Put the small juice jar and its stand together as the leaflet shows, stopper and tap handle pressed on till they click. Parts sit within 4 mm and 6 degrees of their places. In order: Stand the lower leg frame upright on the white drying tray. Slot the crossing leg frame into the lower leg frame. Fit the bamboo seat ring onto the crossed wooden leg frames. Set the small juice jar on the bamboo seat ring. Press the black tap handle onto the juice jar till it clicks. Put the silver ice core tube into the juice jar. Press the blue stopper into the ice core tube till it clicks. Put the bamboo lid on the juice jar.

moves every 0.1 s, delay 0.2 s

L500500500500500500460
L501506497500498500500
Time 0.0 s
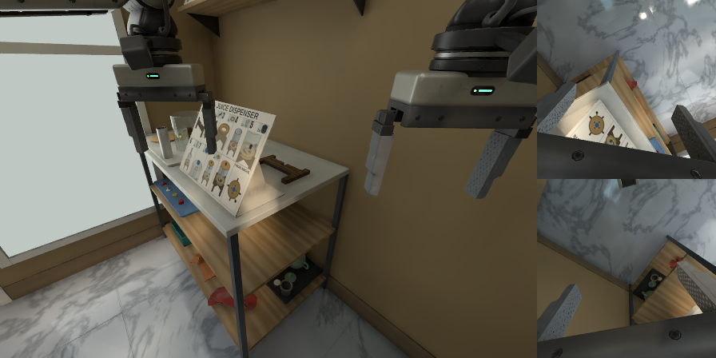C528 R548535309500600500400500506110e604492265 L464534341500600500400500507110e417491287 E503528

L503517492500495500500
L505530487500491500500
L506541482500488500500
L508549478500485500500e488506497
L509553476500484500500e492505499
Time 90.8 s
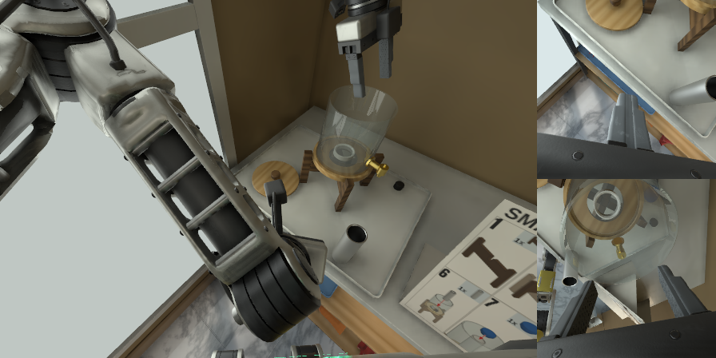C552 R554559357537591482570485570070e573506307 L509598295512582556598500480000e456519307 E497552

R487500503493471500500
R486499503493472500500
R480500504493472499500
R473501504493473499500
R462508505495481500500
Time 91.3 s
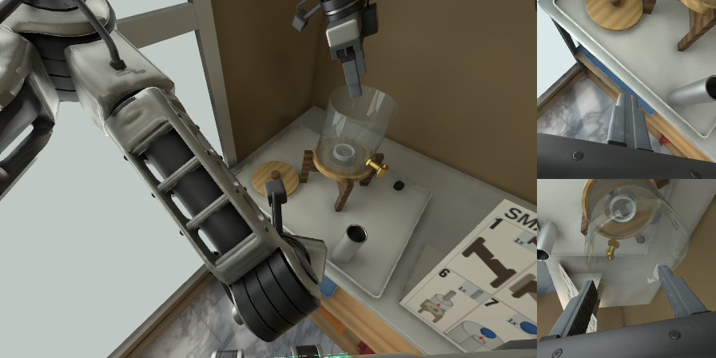C552 R546558359545589492525496597070e567506308 L509598295512582556598500480000e456519307 E497552

R455517506497489500500
R463532504
R477544502
R489550501
R493550500
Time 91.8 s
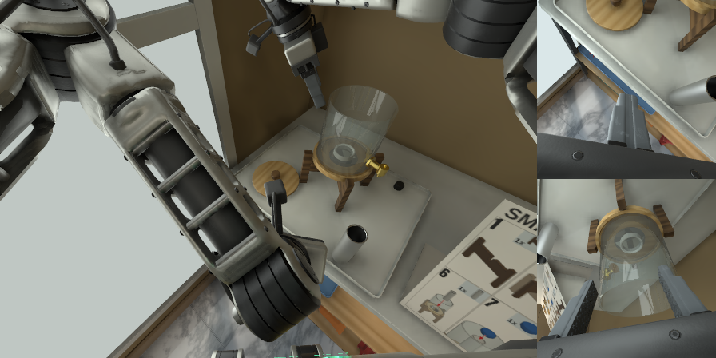C552 R528571362547588496505502600070e551514311 L509598295512582556598500480000e456519307 E497552

R495549500
R495548500
R496545500
R498540500
R499530500
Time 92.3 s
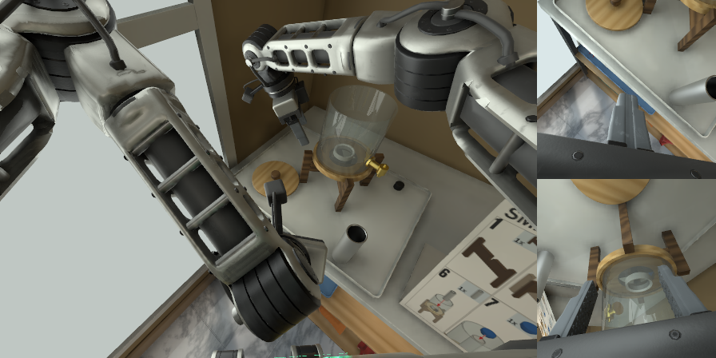C552 R525597362546588496505502600070e546529312 L509598295512582556598500480000e456519307 E497552

R500520500
R500510500
hold
hold
R500500500
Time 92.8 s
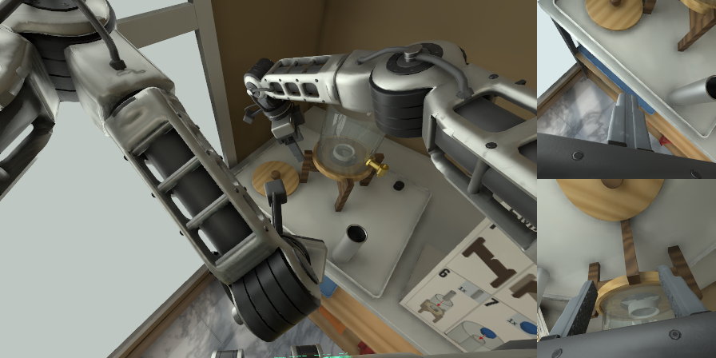C552 R525606362546589496505501600070e544535312 L509598295512582556598500480000e456519307 E497552

R501501500500500500475
R504508502501501501500
R507515503
R509519503
R510520503501501500500
R509519502
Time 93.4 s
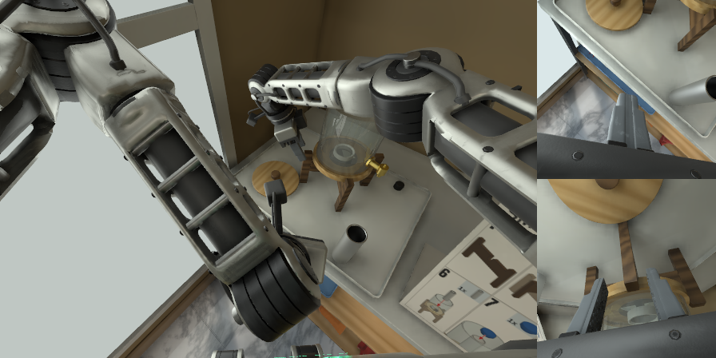C552 R527612363545589497506501600045e545538311 L509598295512582556598500480000e456519307 E497552

R509517500
R508515499
R507513500
hold
R501502500
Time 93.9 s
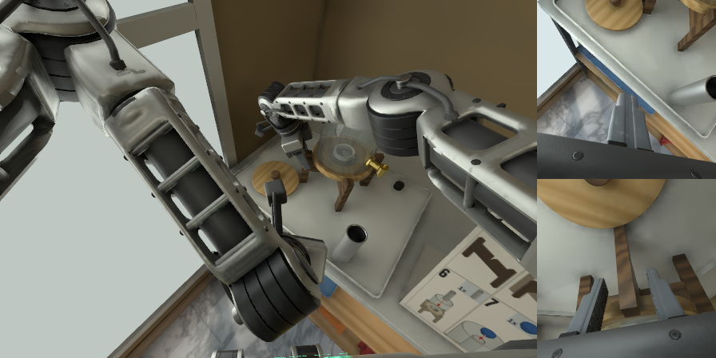C552 R532620363545589497507500600045e546543311 L509598295512582556598500480000e456519307 E497552

hold
R500500500
R500500500500500501460
R500500500500500501460
R500500500500500500460
R499500500500500500485
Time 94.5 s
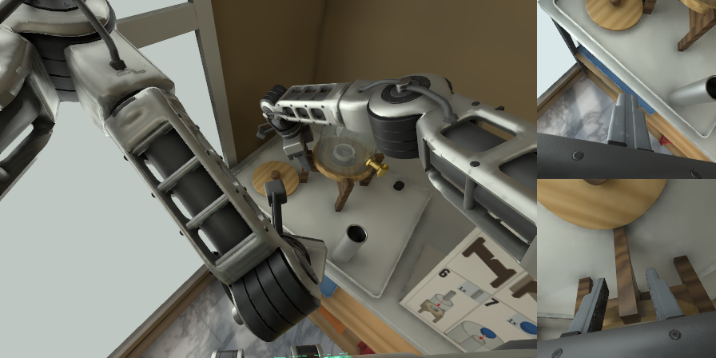C552 R532621363545589497507500600015e547543311 L509598295512582556598500480000e456519307 E497552

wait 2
R500500498500498499500
R500500495500497499500
R501500493500496499500
R503500492500496499500e510492503
R503500491499495499500e509489502
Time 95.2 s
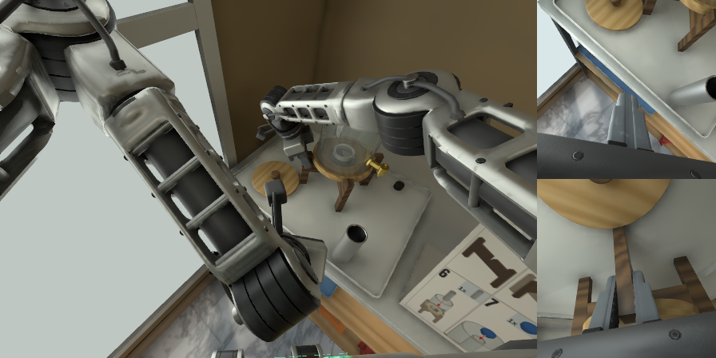C552 R532621361545589499503499600016e549542311 L509598295512582556598500480000e456519307 E497552

R503500490499494499500e510490502
R502500488500493499500
R501500487500493499500
R500500485500492499500
R498500484499491499500
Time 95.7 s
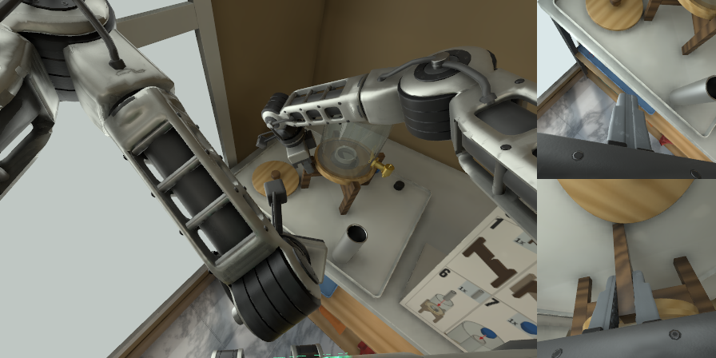C552 R533621356545589504492499600016e556536312 L509598295512582556598500480000e456519307 E497552

R497500484499491499500
R496500485500492499500
R496500485500492499500
R496500486500492499500
R496500487500493499500
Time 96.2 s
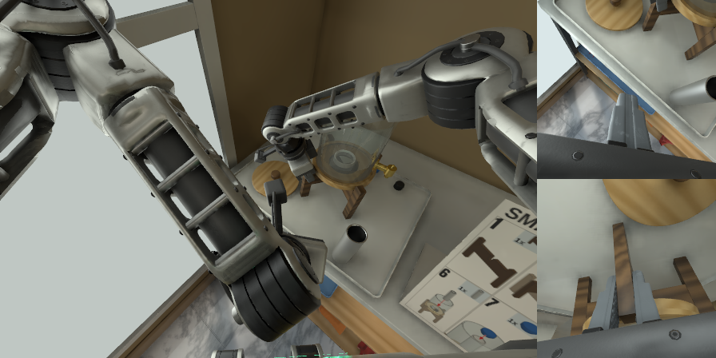C552 R531621348543589512475499597016e560532313 L509598295512582556598500480000e456519307 E497552

R496500487500493499500
R496500487500493499500
R497500488500493499500
R497500490500494499500
R497500491500495499500
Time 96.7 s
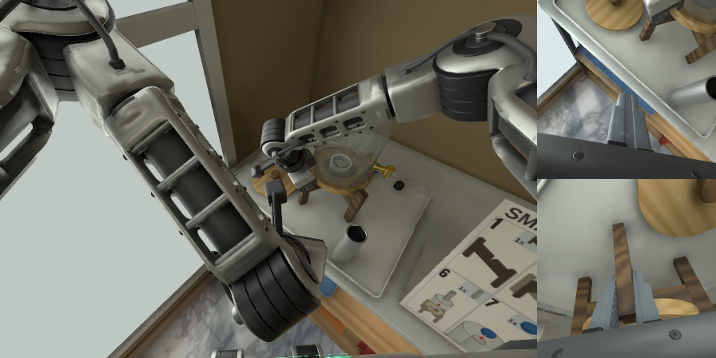C552 R529621341541589517462499593016e562530313 L509598295512582556598500480000e456519307 E497552

R498500492500496499500
R498500494500497499500
hold
hold
R500500499
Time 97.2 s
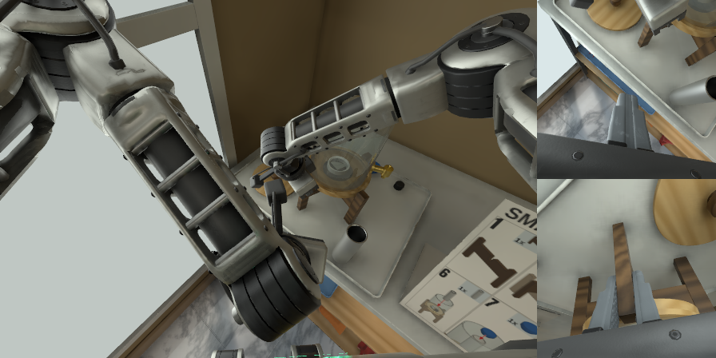C552 R528621338540589520456500590016e562529312 L509598295512582556598500480000e456519307 E497552

hold
R500500500500500500500
hold
hold
hold
R500500500500500500529
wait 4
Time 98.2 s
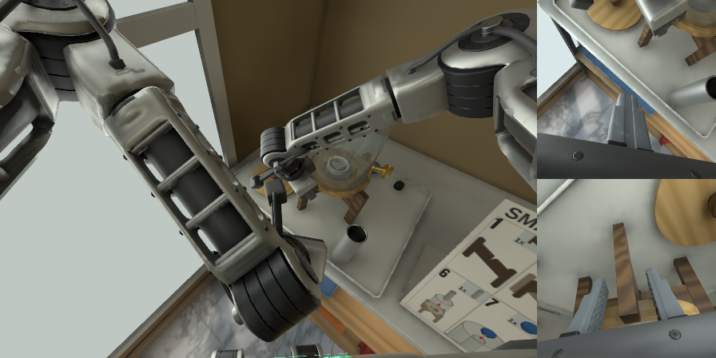C552 R528621338540589520456500590045e562529313 L509598295512582556598500480000e456519307 E497552

hold
R500499500
R497492498500500499500
R493482496
R489472494500501500500
R489465494501503500500
R492456496501508502500
R496449497501514504500
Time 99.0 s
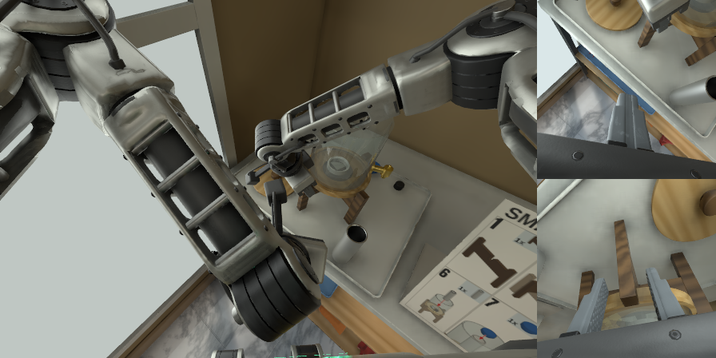C552 R525612336541589520457500590045e562523312 L509598295512582556598500480000e456519307 E497552

R499443499502519506500
R501441499502521507500
R502440500503523507500
R502441500503523506500e512472489
R501441500502523506500e509472488
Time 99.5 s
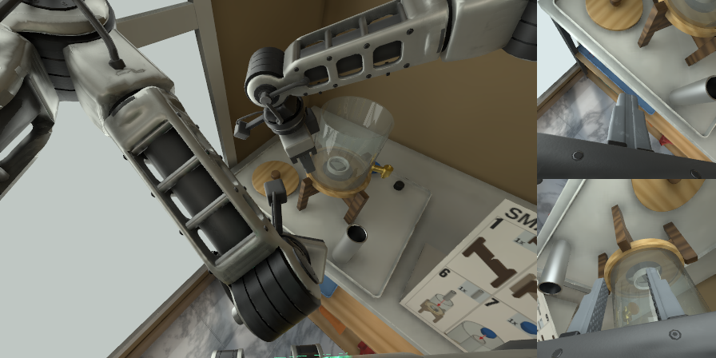C552 R524583335537592512486493599045e569508308 L509598295512582556598500480000e456519307 E497552

R501441500502523507500e509473487
R505444503503524508500
R511450506503526508500
R520464510503527508500
R527481514503527508500
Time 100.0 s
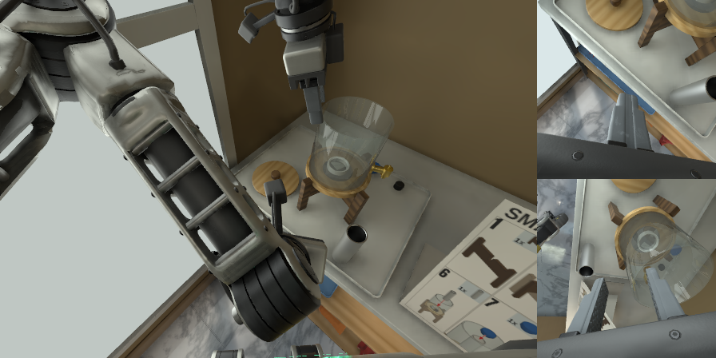C552 R525552336527596503530489595045e576495301 L509598295512582556598500480000e456519307 E497552

R536499518503526508500
R543514522503526508500
R546524524503525507500
R547528524502523506500
R544528523502521506500e524516492
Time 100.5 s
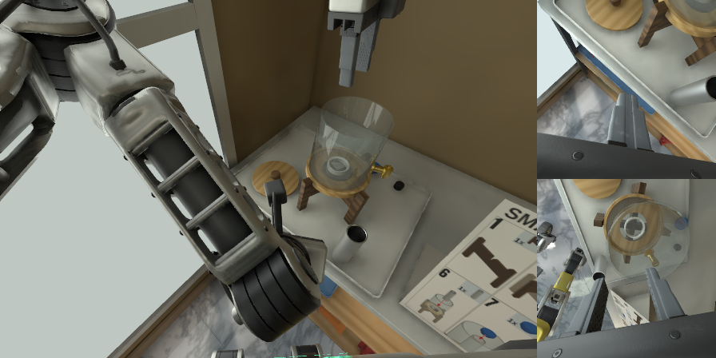C552 R543549345512599498573492568045e591499297 L509598295512582556598500480000e456519307 E497552

R541527522503520506500
R530525516503515504500
R518523508501508502500
R507514503501503501500
R501505501
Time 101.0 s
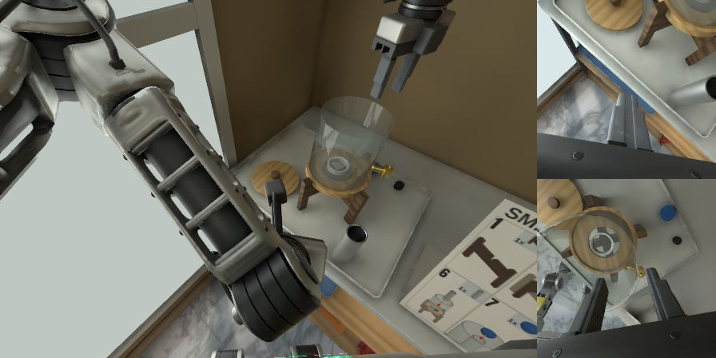C552 R563563355502600500592499539045e601507294 L509598295512582556598500480000e456519307 E497552

hold
hold
R500511501
R501523502499500501500
R502530502
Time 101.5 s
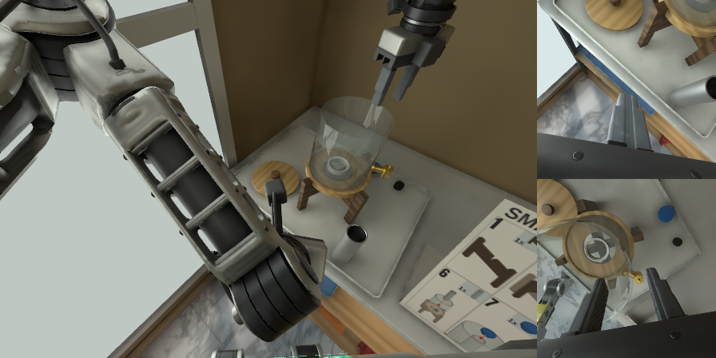C552 R564566355501600501592499538045e602509294 L509598295512582556598500480000e456519307 E497552

R501529502
R500525500
R500519500
R501510500
R500503500
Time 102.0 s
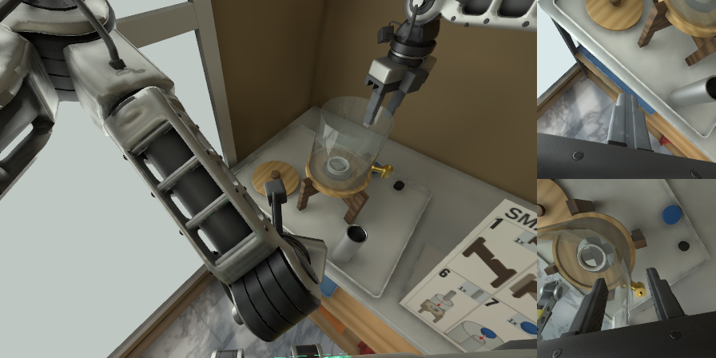C552 R565580356500600499592500538045e602515295 L509598295512582556598500480000e456519307 E497552

hold
hold
R500500500500500500460
R500500500500500500460
R500500500500500500460
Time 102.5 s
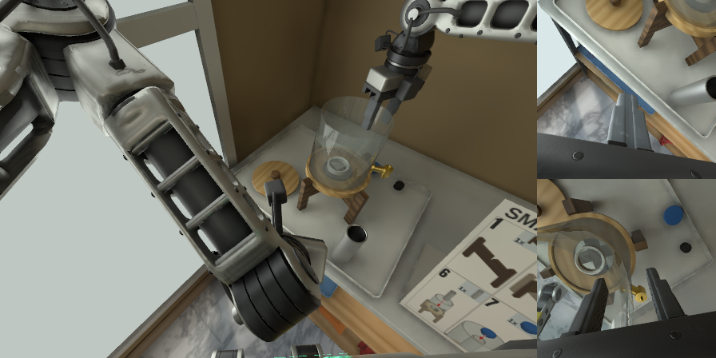C552 R565582356500600500592500538043e602515295 L509598295512582556598500480000e456519307 E497552

R500500500500500500488
R499500500500500500500
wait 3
R499498500
R500497500
R500494500
R500492500
R499490500500498501500
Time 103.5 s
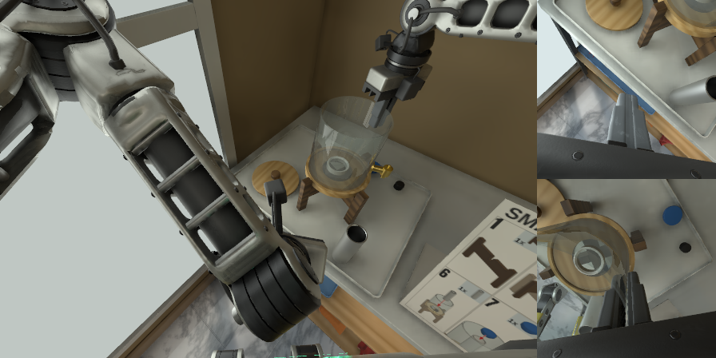C552 R565581356501600500593499537005e602515295 L509598294512582556598500480000e456519307 E497552

R499488500500496502500
R499488501499495502500
R500487501499496503500
hold
R499494499499500503500
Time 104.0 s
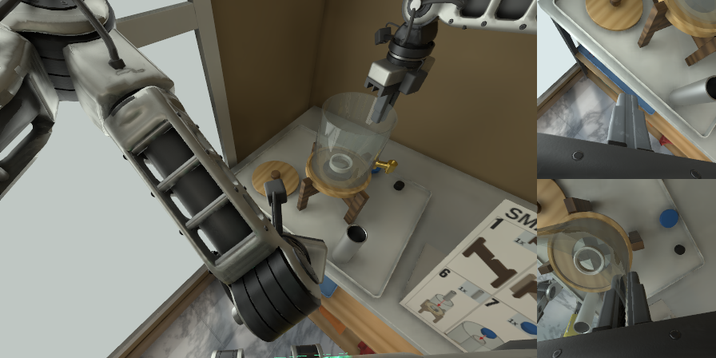C552 R565578356502600500590498544005e601513295 L509598294512582556598500480000e456519307 E497551

hold
R499497499498500503500
hold
hold
hold
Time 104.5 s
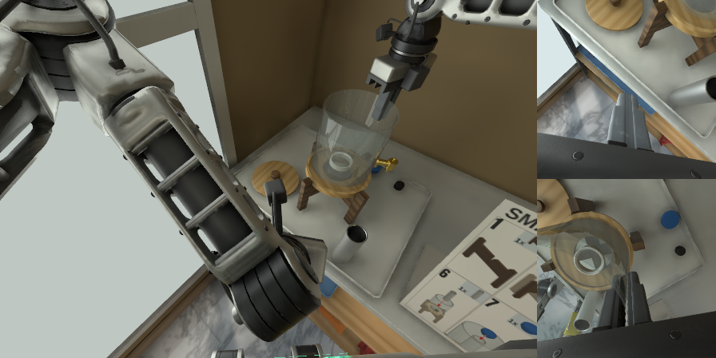C552 R565577357500600500590500544005e602513295 L509598294512582556598500480000e456519307 E497552

hold
R498496498
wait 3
R500498499
R500501499498500503500
R500503499
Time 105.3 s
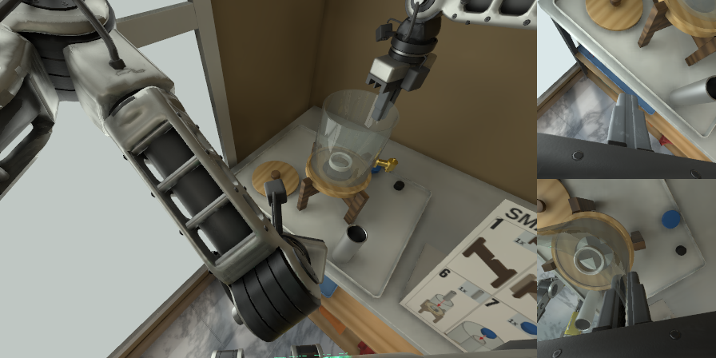C552 R565577356500600500590500544005e602513295 L509598294512582556598500480000e456519307 E497552

R499503499
R499502499
R499502498
R499501498
R499500499
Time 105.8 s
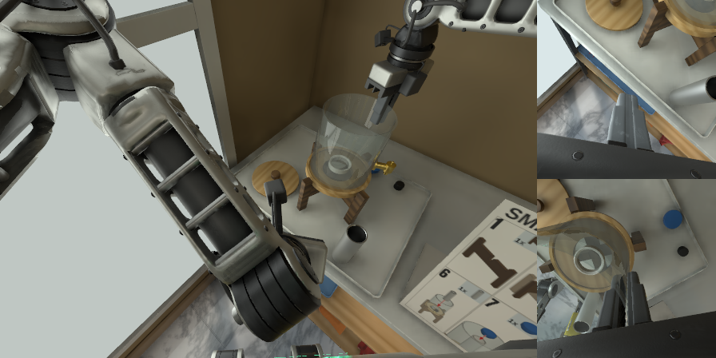C552 R565580356500600499590501544005e602515295 L509598294512582556598500480000e456519307 E497552

R499499499
R499499499
hold
R499499499
hold
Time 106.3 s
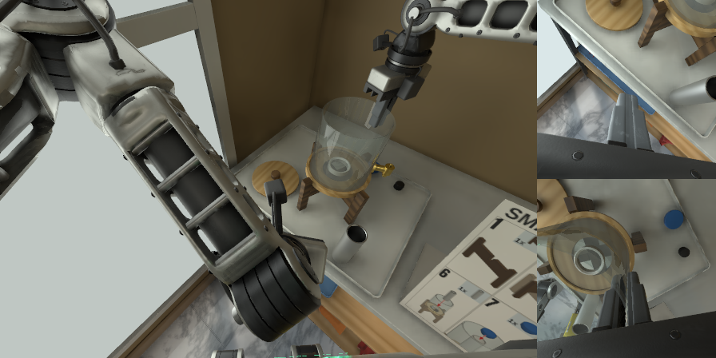C552 R565582357500600499590501544005e602515296 L509598295512582556598500480000e456519307 E497552

hold
R499502499500500500540 L503492508499501500500
R499501499500500500540 L506483518498501501500
R500501499500500501540 L510472530496501501500
R501498499499500501532 L513465538495502501500
R501489499e499493499 L515460542495503501500
R500478500e499488497 L515459544495503501500
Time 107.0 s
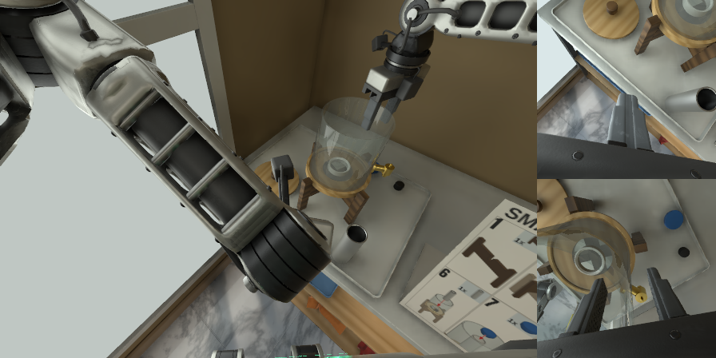C552 R565582356500600500590500544061e602515295 L513589304511584552598500478000e448512306 E497552

R500466500500502500500 L515458545495503501500
R500457500500506501500 L516458545495503502500
R502453500499514502500 L516458544495503502500
R504455499498523504500 L516458544495503502500
R505461499497528504500 L516461547494503502500
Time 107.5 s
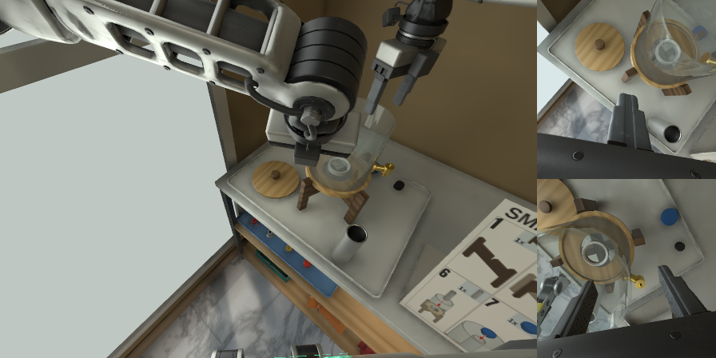C552 R565565356499600499593501538070e601508294 L521567327511589543596501473000e445504304 E497552

R506467499497529504500 L516468548494503501500
R506478499498529505500 L515493543494503501500
R508490499498529505500e506495493 L512518535495502502500
R510502500497529504500 L508531522497502502500
R512512500497529504500 L503529511499501501500
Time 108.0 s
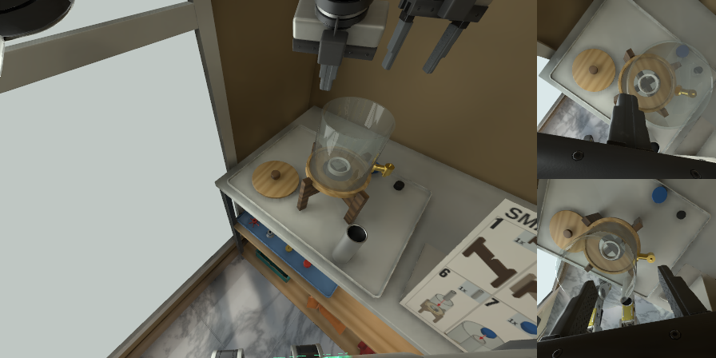C552 R568548356489599498599510487070e603503291 L530555350511594531595500468000e460508304 E497552

R513521499498529505500 L500518504
R514528499498529505500 L500507501500500500500
R515533499497529504500
R515536499497529504500
R515537499498529504500
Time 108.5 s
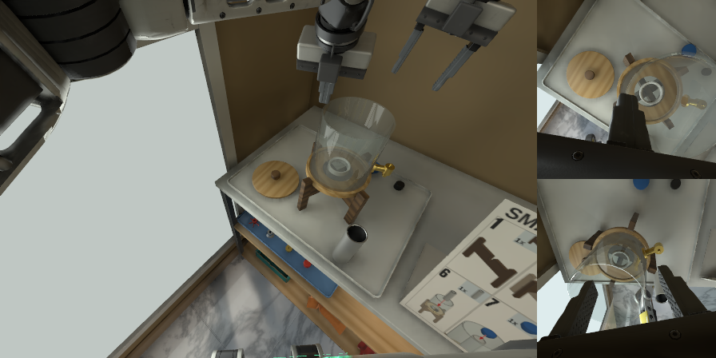C552 R575558355481598502577516438070e610508286 L531564354510595529594500467000e462513305 E497552

R516536499498529505500
R516536500498529505500e511511490
R516536500498529504500
R515536500498528504500
R516536500498529504500
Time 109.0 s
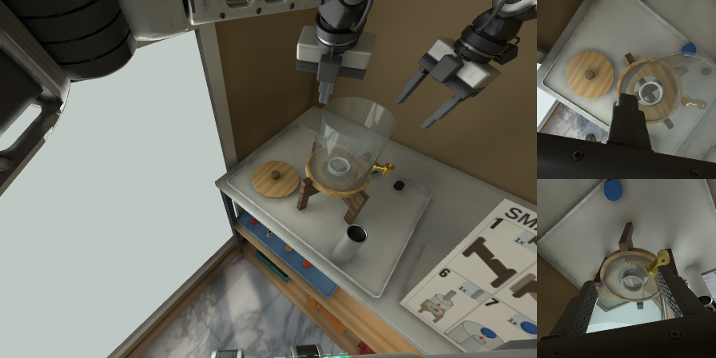C552 R583578355475596509532517407070e616516280 L531564354510595529594500467000e462513305 E497552

R516536500498529505500
R516536499498529505500e507516493
R517536500498529504500e506518494
R517535500497529504500e503514497
R517536500497529505500e501510499
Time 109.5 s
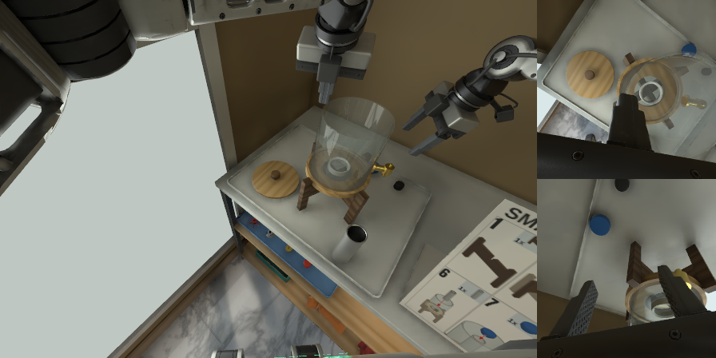C552 R591597355475595519479514403070e620524277 L531564354510595529594500467000e462513305 E497552

R517536500498529505500e502514499
R517536499498529504500e501515500
R518536499498529504500e499515501 L500500500
R516535500498528504500
R516534500498526504500
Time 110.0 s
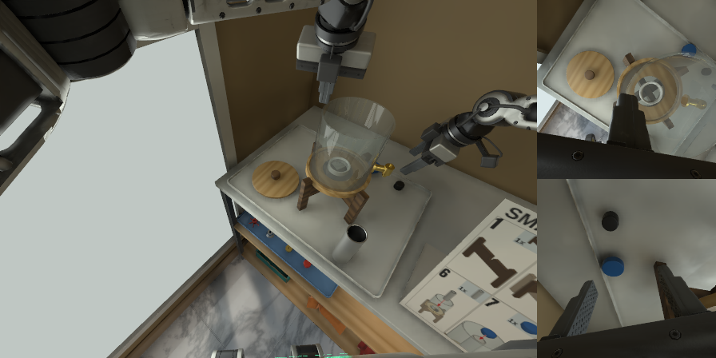C552 R600616354480594527431506428070e620531277 L531564354510595529594500467000e462513305 E497551

R511531499499519503500
R506526499499511502500
R503515500
R501505500500501500500
hold
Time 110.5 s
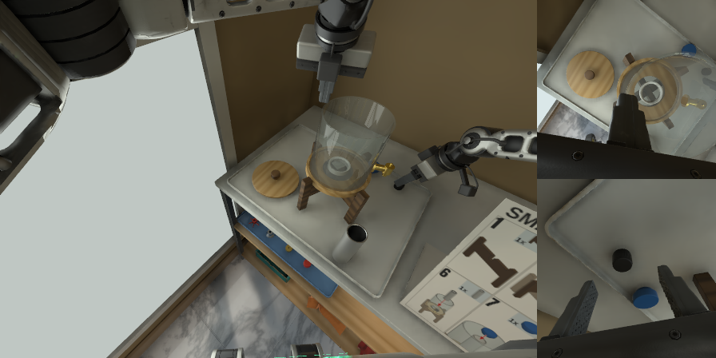C552 R606632354484594530410500456070e618537280 L531564354510595529594500467000e462513305 E497552

hold
hold
hold
R501500501
hold
hold
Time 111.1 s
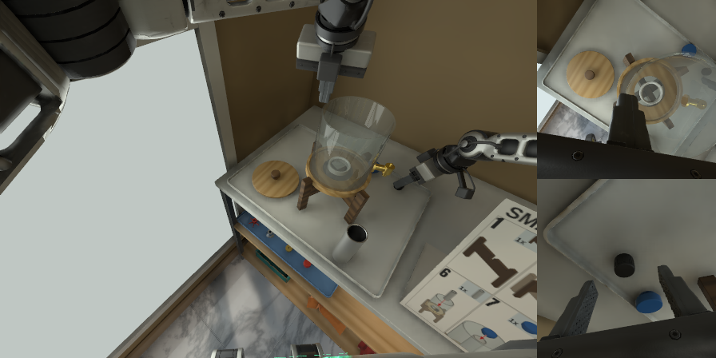C552 R607632354485594531410500456070e618537280 L531564354510595529594500467000e462513305 E497552

hold
R499511502500501500469
R498521504
R497523505
R498517504
R499509502
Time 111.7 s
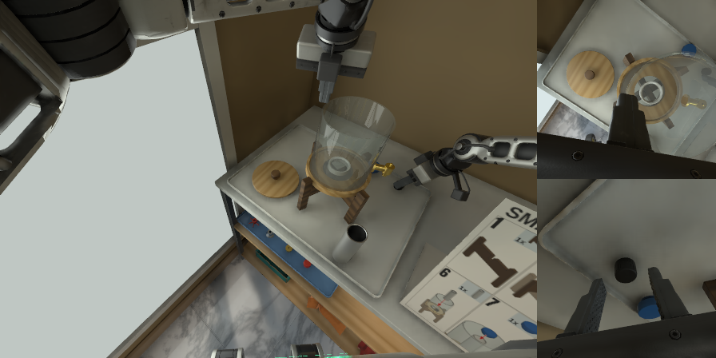C552 R606638355485594531410500456039e615542283 L531564354510595529594500467000e462513305 E497552

hold
R500501500
hold
R500500500500500500461
hold
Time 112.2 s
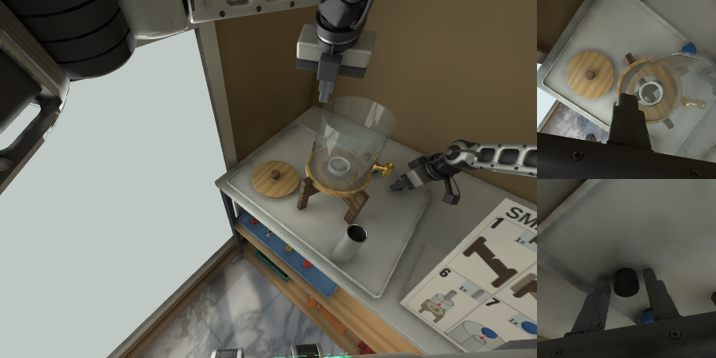C552 R606642356485594531410500456039e613544284 L531564354510595529594500467000e462513305 E497552

hold
hold
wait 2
R500487500500499500500
R499473500500497500500
R498459499500493500500
